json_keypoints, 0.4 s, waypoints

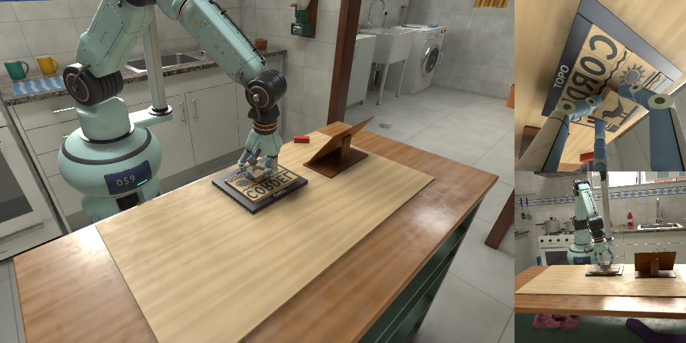R 439 252 60, -16 9 -98, -99 0 16, 40, tips 0 -5 146, 34 18 146, -35 19 146. Base. Camera 954 -209 496, -65 55 -53, 66 75 -2
{"arm": {"points": [457.6, 240.3, 177.6, 468.1, 251.7, 54.9, 409.2, 251.6, 64.4], "thumb": [0.0, -5.5, 145.8], "index": [33.6, 18.5, 146.0], "middle": [-34.6, 19.4, 146.2]}, "base": [0.0, 0.0, 0.000]}

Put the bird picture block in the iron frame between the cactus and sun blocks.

{"arm": {"points": [444.8, 253.9, 171.1, 459.1, 254.1, 49.9, 414.2, 254.5, 52.9], "thumb": [0.0, -6.5, 145.8], "index": [29.1, 17.5, 146.0], "middle": [-27.8, 18.1, 145.2]}, "base": [0.1, 0.2, 0.000]}
